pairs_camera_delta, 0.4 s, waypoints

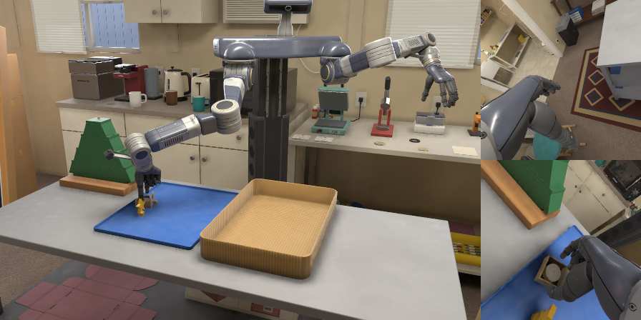R -335 119 1483, -4 95 32, 4 -32 95, 40, tips 15 9 124, 15 84 126, 6 43 74, -10 40 66, -22 40 58. L 734 -223 1600, 0 95 32, -32 -30 90, 96, tips 15 12 123, 21 -106 124, 4 -106 125, -13 -107 122, -28 -104 102. Base. Camera 629, 0 -95 -32

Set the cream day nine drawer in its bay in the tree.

R: position x=+13 y=+3 z=+1 rotation rx=+0.6 ry=-6.6 rz=+19.7 thumb thumb_x=+0 thumb_y=+1 thumb_z=+0 index index_x=+0 index_y=+0 index_z=+0 middle middle_x=+0 middle_y=+0 middle_z=+0 ring ring_x=+0 ring_y=+0 ring_z=+0 little little_x=+1 little_y=-1 little_z=+1 | L: position x=+0 y=+0 z=+0 | base forward=+0 left=+0 turn_left=+0.0
